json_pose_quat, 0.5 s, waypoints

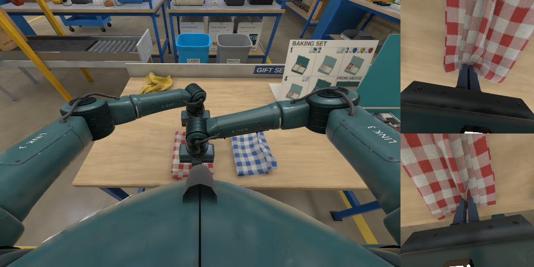R 358 14 24, -1 3 -100, 1 -100 -3, 6. L 519 17 23, 0 0 -100, -4 100 0, 2. Base. Head 0 52. Camera 105 0 544, 62 0 -78, 0 -100 0
{"right": {"position": [0.358, 0.014, 0.024], "rotation": [0.016, -1.000, -0.006, 0.004], "gripper": 0.006}, "left": {"position": [0.519, 0.017, 0.023], "rotation": [0.001, 0.019, -1.000, -0.001], "gripper": 0.002}, "base": [0.000, 0.000, 0.000], "head": [-0.001, 0.899]}

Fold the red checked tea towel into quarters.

{"right": {"position": [0.358, 0.014, 0.020]}, "left": {"position": [0.519, 0.017, 0.021], "rotation": [0.001, 0.019, -1.000, -0.002], "gripper": 0.000}, "head": [-0.004, 0.899]}
